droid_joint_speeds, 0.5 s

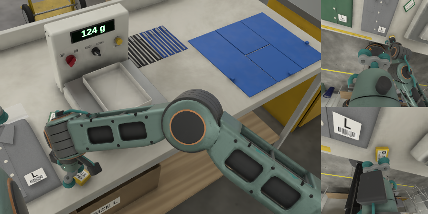R joints 110 -18 40 59 46 -43 -40, 601 51 47, 0 -1 -100, 58 -81 1, 40. L joints 146 -3 7 72 5 -74 3, 622 182 337, 1 0 -100, 0 -100 0, 40. Torso joints 669. Camera 156 165 842, 50 -43 -75, -57 -82 9

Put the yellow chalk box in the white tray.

[-0.11, -0.02, -0.05, -0.05, -0.04, 0.05, 0.01, 1.00, 0.00, 0.00, 0.00, 0.00, 0.00, 0.00, 0.00, 0.00, 0.000]
